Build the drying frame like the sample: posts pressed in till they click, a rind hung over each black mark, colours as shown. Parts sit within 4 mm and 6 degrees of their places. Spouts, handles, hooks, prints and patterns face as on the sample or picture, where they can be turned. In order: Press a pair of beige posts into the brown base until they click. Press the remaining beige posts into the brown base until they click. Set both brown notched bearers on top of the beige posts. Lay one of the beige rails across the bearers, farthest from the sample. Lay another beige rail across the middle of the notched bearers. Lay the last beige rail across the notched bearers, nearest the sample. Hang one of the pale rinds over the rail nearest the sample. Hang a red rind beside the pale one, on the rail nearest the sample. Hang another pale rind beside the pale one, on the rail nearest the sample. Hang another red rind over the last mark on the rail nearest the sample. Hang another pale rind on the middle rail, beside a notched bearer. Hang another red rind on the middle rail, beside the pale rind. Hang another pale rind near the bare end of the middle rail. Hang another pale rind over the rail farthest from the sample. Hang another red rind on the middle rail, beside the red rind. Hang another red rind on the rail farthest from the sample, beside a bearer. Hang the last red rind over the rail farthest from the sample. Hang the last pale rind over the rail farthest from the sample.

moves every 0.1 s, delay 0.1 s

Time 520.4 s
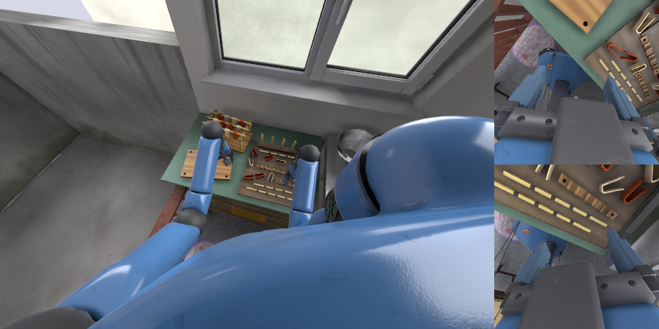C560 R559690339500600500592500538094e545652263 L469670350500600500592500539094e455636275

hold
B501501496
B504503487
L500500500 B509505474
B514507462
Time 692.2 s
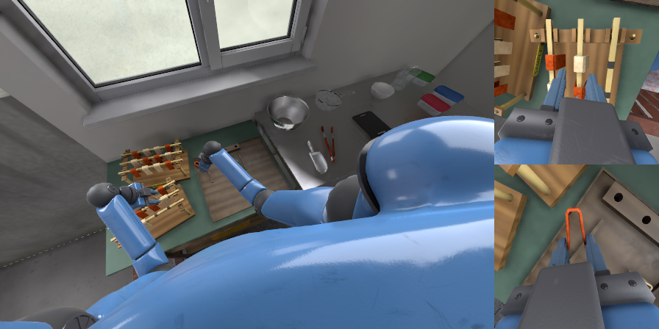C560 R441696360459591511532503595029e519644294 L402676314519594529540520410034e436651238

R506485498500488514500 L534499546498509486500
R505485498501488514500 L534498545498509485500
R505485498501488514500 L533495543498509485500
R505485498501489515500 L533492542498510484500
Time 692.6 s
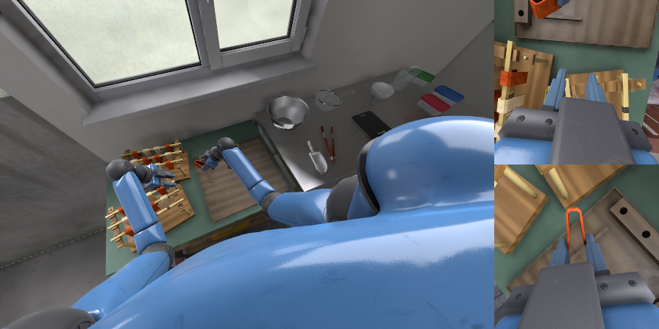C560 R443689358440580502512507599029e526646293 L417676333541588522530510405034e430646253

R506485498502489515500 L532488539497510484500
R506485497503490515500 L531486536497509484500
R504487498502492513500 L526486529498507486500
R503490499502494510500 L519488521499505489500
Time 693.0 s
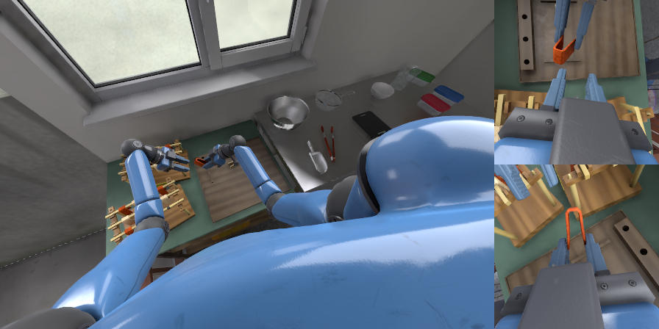C560 R446683358424564492494505600029e530647292 L431671350563577511517500401034e425637271

R502494499 L510493511500503494500
R500498499500499502500 L503497503500501498500
hold
hold
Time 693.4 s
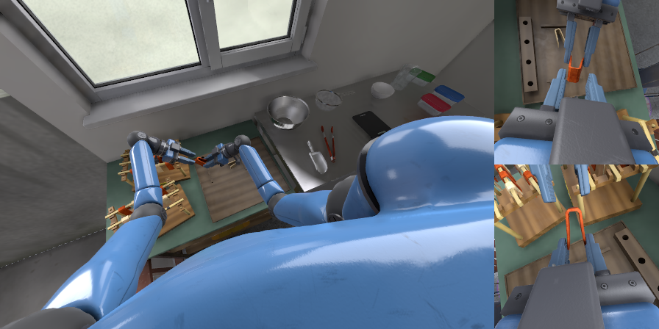C560 R447680357418557489488502599029e531647293 L436668356571570507512497401034e424631278

L505508501498501498500
R501500500 L512515502496501496500
L514515503495501496500
L512513503496501497500
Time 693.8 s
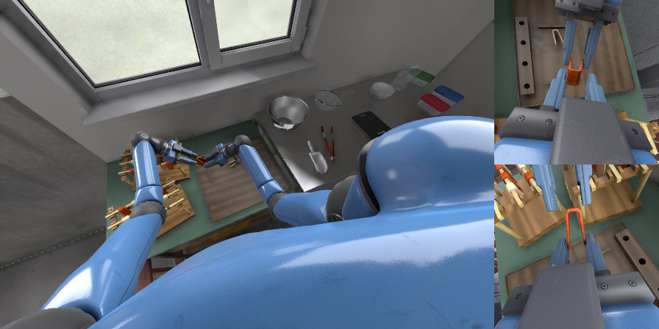C560 R447680358418557489488502599029e531647293 L438671357574567504511494401034e424630280

L506507501498501498500
hold
hold
L500500500500500500487
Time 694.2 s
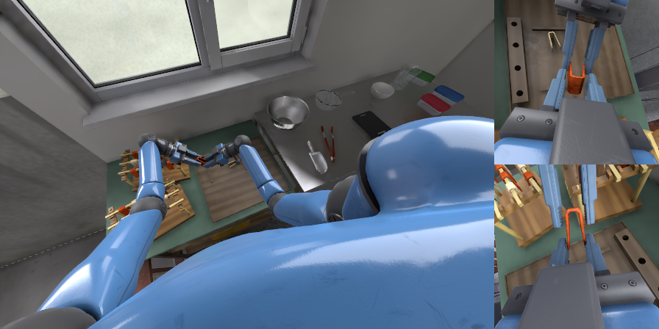C560 R447680357418557489488503599029e531647293 L442675357576565500509490401034e424628282

L500500500
hold
hold
hold
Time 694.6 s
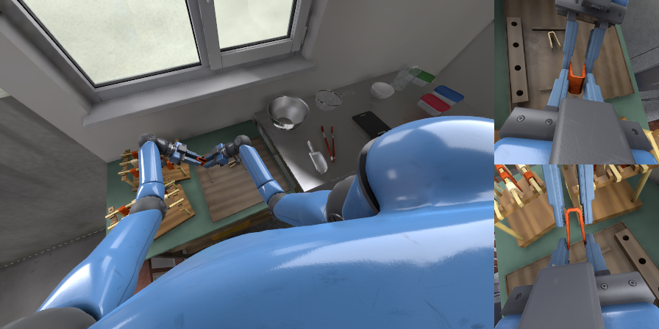C560 R447680357418557489488503599029e531647293 L442675357576565500509490401024e424628283

hold
R500499500500500500513
hold
hold
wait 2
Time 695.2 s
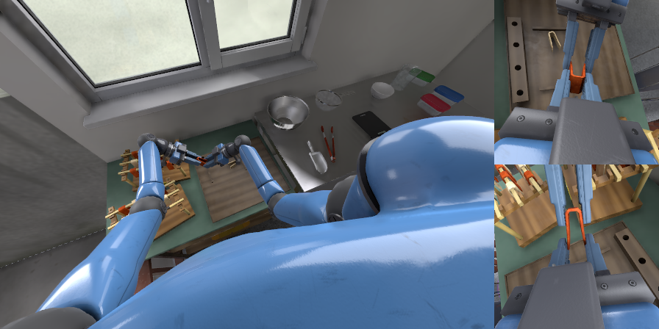C560 R447680357418557489488502599032e531647293 L441675358576565500509489401022e424628283

R500500499
R501501499 L499499500
R505504499 L495495500
R510508500501499499500 L490492499500499501500
